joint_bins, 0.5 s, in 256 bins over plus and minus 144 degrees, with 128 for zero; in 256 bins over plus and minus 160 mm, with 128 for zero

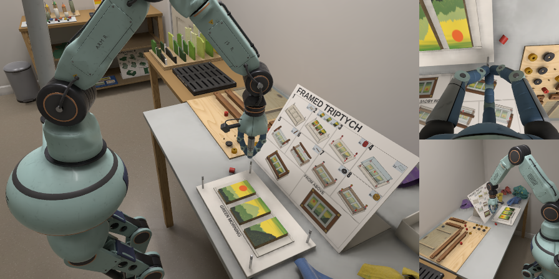R joints 21 29 105 4 39 -79, 439 -179 902, 0 -1 -100, 58 82 -1, 0, tips 0 -7 147, 7 5 147, -6 4 147. Torso joints 275. Base. Camera 22 -776 1478, 34 73 -59, 91 -42 -1

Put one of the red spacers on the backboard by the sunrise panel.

125 126 133 126 125 169 56 128 115 128 139 134 128 118 134 129 128 128 128 128
